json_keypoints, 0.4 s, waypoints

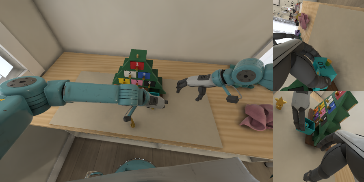R 419 -288 882, 1 0 -100, 64 77 1, 77, tips 15 1 125, 21 92 126, 4 93 125. L 415 -126 836, 48 -12 -87, 24 97 0, 54, tips 15 -10 124, 21 -79 125, 4 -79 125. Base. Camera 158 -9 1311, 59 -7 -81, -12 -99 0
{"right": {"points": [418.1, -288.0, 1002.3, 387.8, -324.4, 881.9, 450.0, -250.6, 882.7], "thumb": [15.0, 0.7, 124.6], "index": [21.3, 92.0, 125.7], "middle": [4.1, 92.5, 125.4]}, "left": {"points": [356.8, -111.2, 940.2, 423.8, -89.8, 836.3, 406.1, -161.2, 836.2], "thumb": [15.1, -10.3, 124.1], "index": [21.0, -78.6, 125.4], "middle": [3.7, -79.1, 125.3]}, "base": [0.0, 0.0, 0.000]}

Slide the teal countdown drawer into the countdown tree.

{"right": {"points": [418.0, -287.1, 1002.1, 387.8, -323.8, 881.8, 449.9, -249.8, 882.4], "index": [21.3, 92.2, 125.7], "middle": [4.0, 92.7, 125.4]}, "left": {"points": [365.0, -116.4, 940.9, 430.5, -102.8, 837.1, 416.3, -159.7, 837.2], "thumb": [15.2, -22.3, 123.1], "index": [21.3, -71.7, 124.2], "middle": [3.8, -75.1, 124.4]}, "base": [0.0, 0.2, 0.000]}
